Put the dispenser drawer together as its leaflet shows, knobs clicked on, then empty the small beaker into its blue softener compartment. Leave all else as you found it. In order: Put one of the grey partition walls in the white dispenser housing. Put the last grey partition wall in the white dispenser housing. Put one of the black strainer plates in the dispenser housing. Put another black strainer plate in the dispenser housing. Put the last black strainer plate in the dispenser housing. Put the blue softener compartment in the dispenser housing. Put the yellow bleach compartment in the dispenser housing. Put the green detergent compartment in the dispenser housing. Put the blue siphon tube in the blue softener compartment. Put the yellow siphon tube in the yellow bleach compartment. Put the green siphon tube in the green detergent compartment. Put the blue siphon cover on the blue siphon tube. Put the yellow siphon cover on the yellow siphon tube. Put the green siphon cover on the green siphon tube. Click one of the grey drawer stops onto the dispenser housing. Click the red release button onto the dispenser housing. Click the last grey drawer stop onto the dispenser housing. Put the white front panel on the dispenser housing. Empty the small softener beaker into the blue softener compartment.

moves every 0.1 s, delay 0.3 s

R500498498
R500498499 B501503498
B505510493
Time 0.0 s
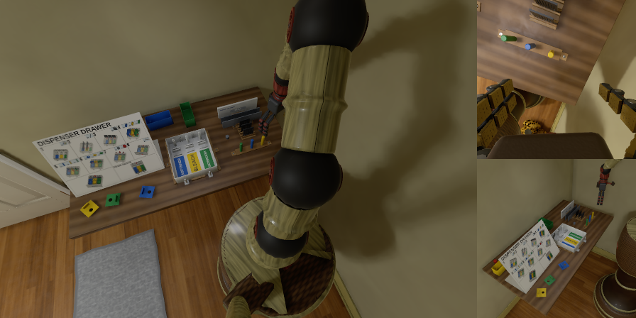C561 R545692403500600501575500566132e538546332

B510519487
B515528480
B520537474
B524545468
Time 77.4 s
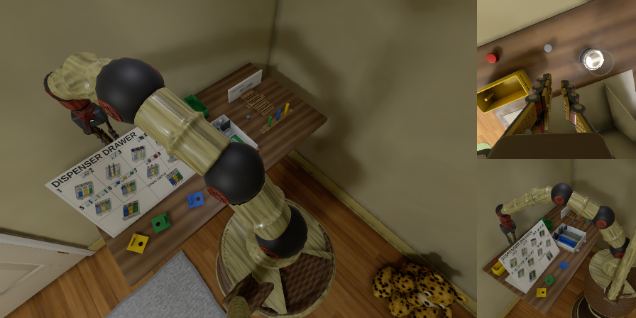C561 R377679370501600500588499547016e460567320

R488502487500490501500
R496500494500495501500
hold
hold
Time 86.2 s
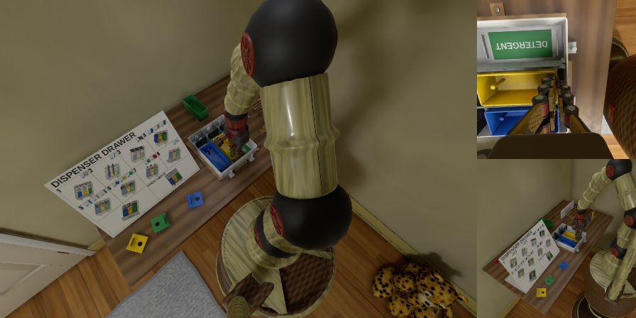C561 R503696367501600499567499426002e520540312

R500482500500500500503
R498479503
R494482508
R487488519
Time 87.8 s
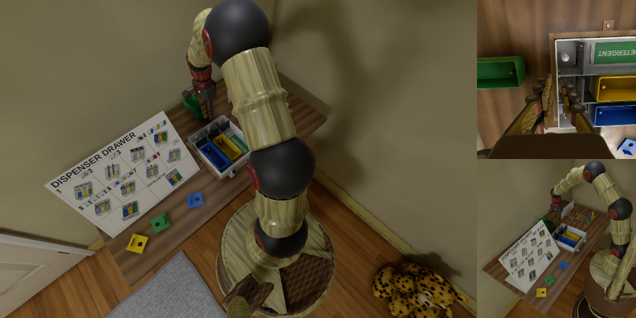C561 R470685415501600499567498426016e504554339

R489496516
R495498507
hold
R500498499
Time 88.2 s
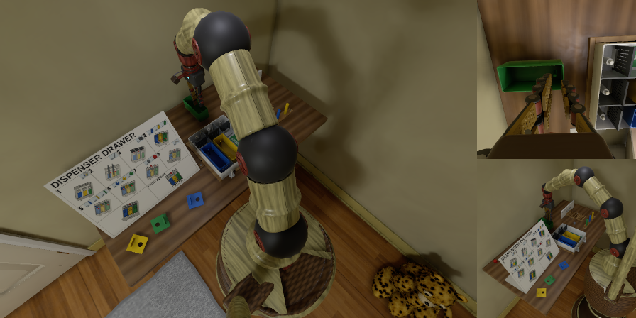C561 R459684432501600499567499426016e498563348

hold
hold
hold
R500499498
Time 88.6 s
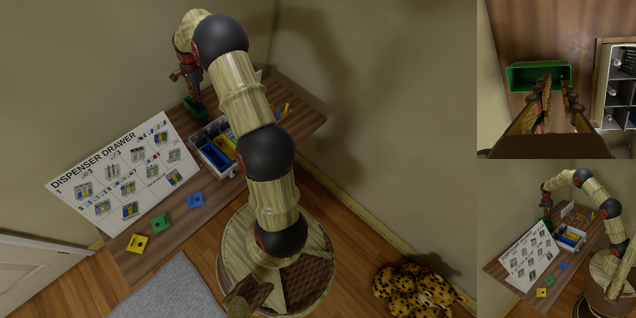C561 R457684434500600500567500426016e497565350

hold
R500498498
hold
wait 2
R504503495
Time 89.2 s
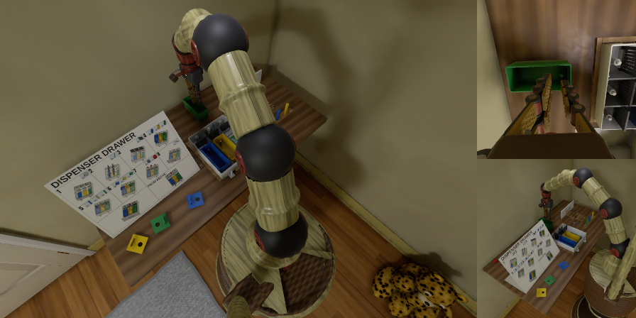C561 R457684434500600500567500426016e497565350

R508510491
R511518487
R511522486
R508521489
R504517494500501500484
R502509498
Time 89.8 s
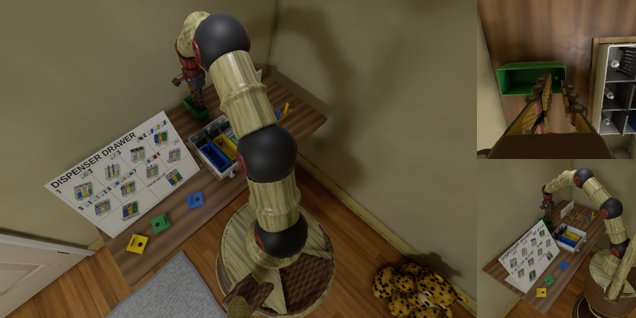C561 R460689431500600500567500426016e498564349

R501504499500500500500
hold
hold
hold
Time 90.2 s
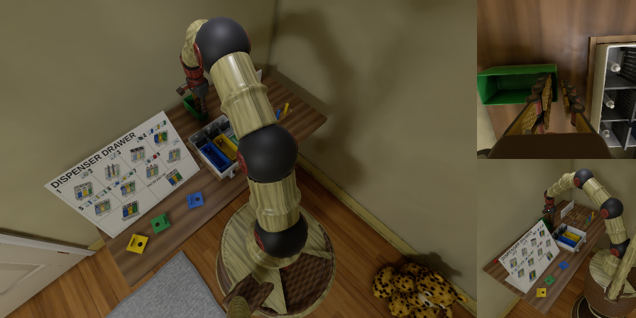C561 R462697428500600500567500426016e498566350

hold
hold
hold
hold
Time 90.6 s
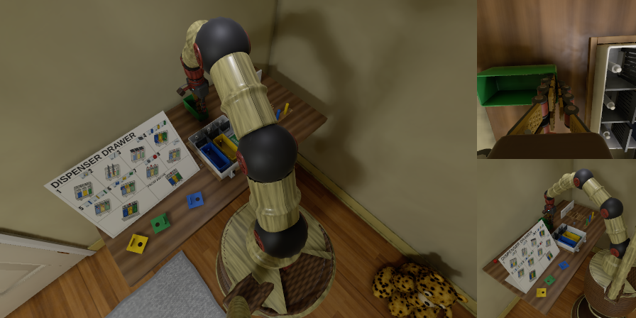C561 R462697428500600500567500426002e498567350

R500490499
R501480498500498500500
R504468495500488500500
R509463491500477500500
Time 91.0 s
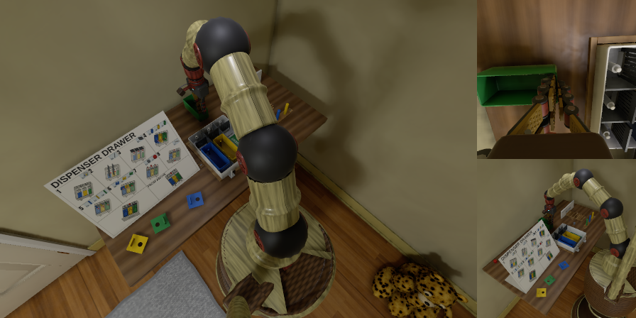C561 R462697428500600500567500426002e498567350

R513467489500466500500
R516477487500459500500
R516486487500457500500
R515489487500457499500
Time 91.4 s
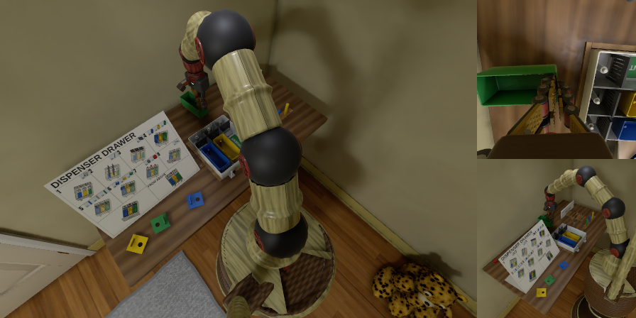C561 R464686426500600500579500438002e501560345

R515491486499456499500
R516491485499454500500
R517492485500454500500
R518492485500454500500
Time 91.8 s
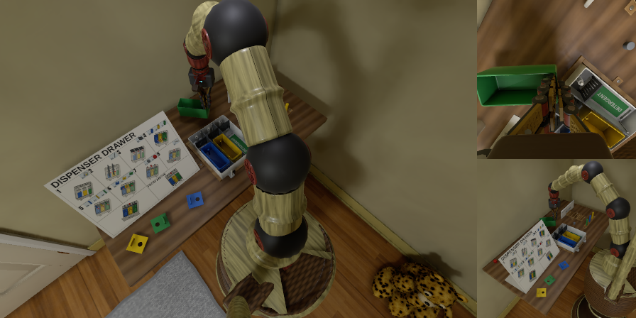C561 R470679422500600501600500495002e505554339

R517493485500454500500
R516495486500453500500
R516496485500453500500
R517497485500454500500
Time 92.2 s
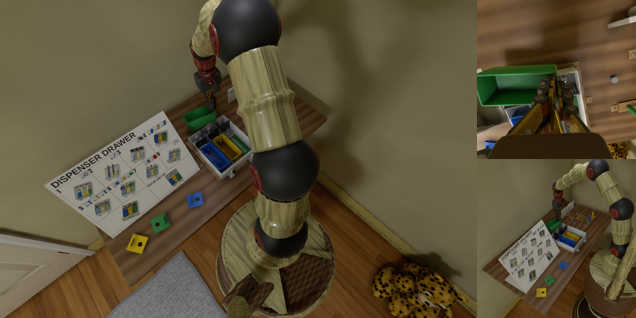C561 R477677416501600501581499559002e509549334

R517497485500454500500
R517497485500454500500
R516498486500456500500
R514498487500459500500
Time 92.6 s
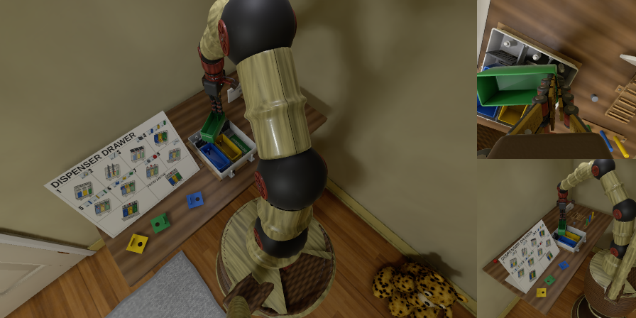C561 R484675410500600502525498597002e513545329

R511499489500467500500
R509498492500474500500
R508501493500480500500
R506503494500485500500
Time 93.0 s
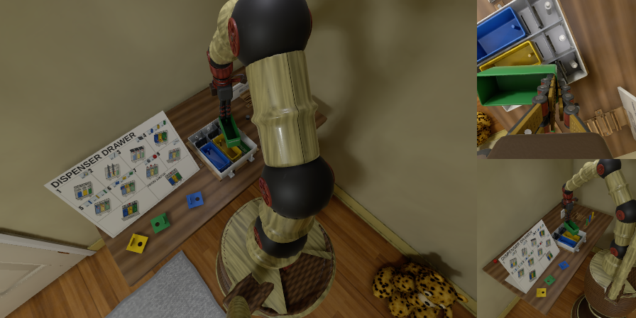C561 R491675405499600502462498592002e517542324

R503503496500492500500
hold
R500498499
hold
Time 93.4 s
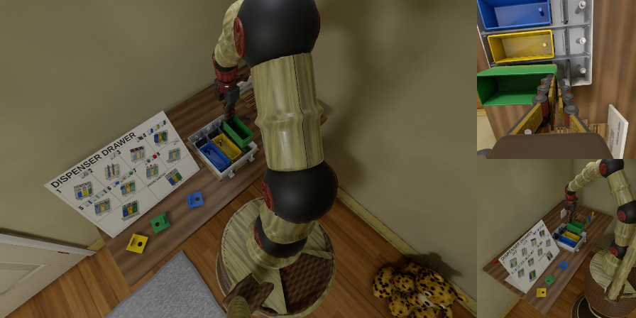C561 R494676402498600502435498576002e518542323

hold
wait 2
R500507499500499500500
R501516500501499501500
R501524500
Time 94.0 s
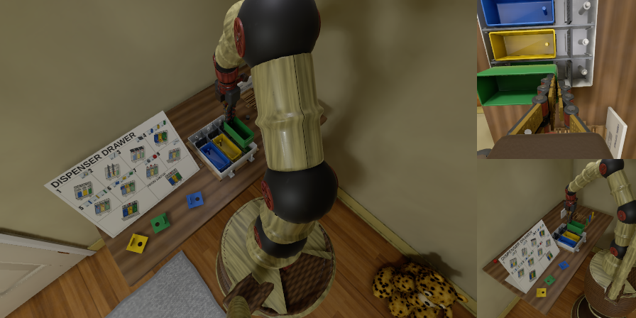C561 R494677402498600502433498575002e518542323

R501525499502500501500
R500524498502500501500
R500519498502500501500
R500512498501500501500
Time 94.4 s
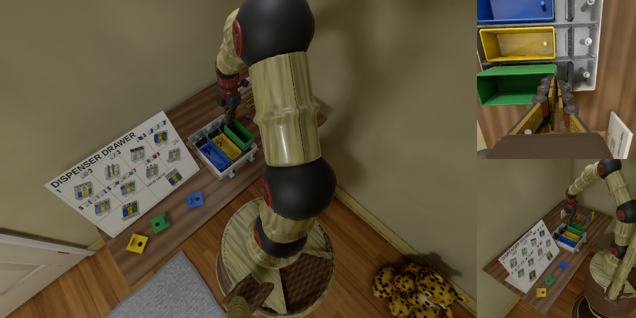C561 R494685402497600502433496574002e518544326

R501506498
R502502497
R502501496
R502500497
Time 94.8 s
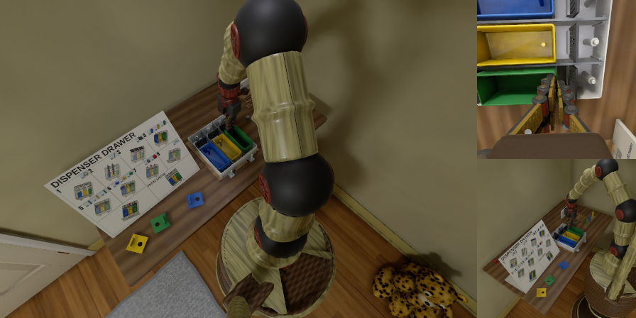C561 R494693402496600505433494574002e517547330

R502500497
R500501499499500499500
R499503500498500498500
R499503501497500497500
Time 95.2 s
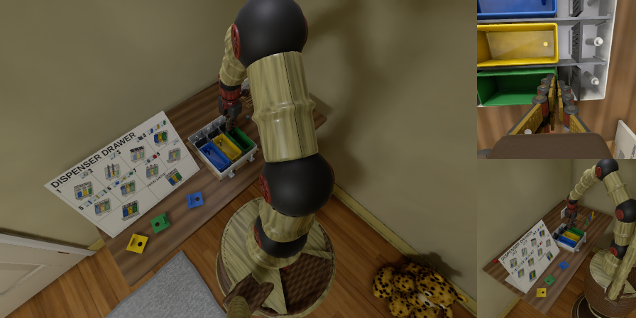C561 R495694402496600505433494574002e517548330

R499502500
R499500500
R499499499500500500500
hold
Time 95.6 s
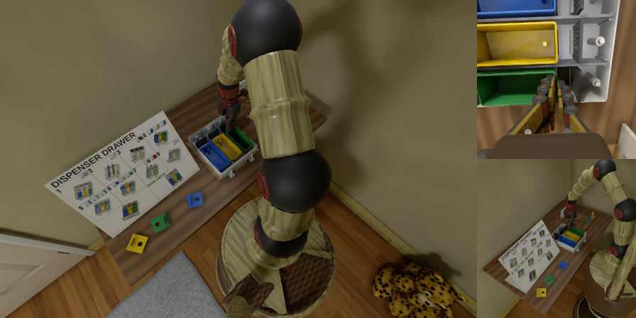C561 R495696402499600501433498574002e516549332

hold
hold
R500499499500500500510
R500500499500500500507
hold
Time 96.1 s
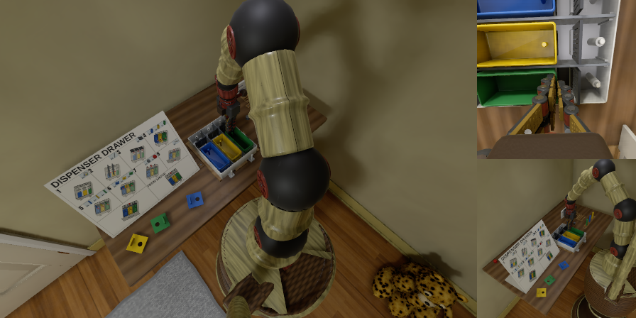C561 R494696402499600501433499574002e515550333

hold
hold
R500497499
R500490499
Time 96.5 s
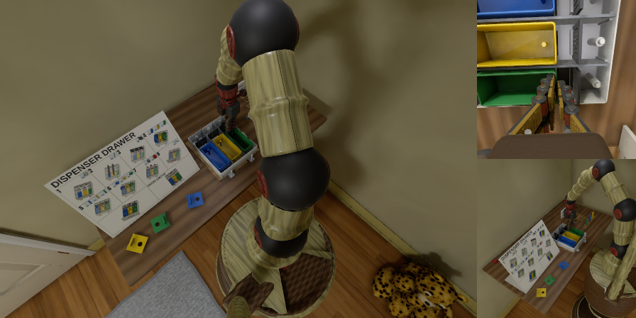C561 R494696402499600501433499574006e515550334

R501482499500501500515
R505478501500503500500
R510479503500506500500
R520483508500513500500
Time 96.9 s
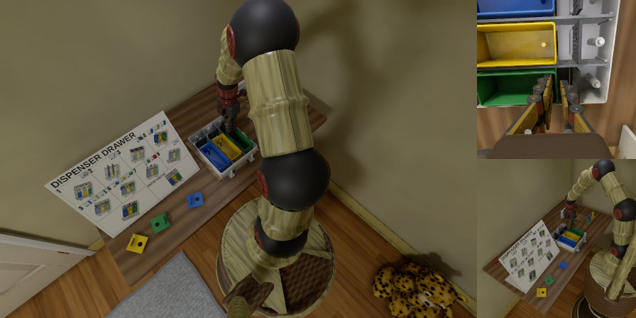C561 R494695402499600501433499574013e515550333

R532487512500520500500
R544488518500527500500
R552487522500533499500
R557488524500537499500
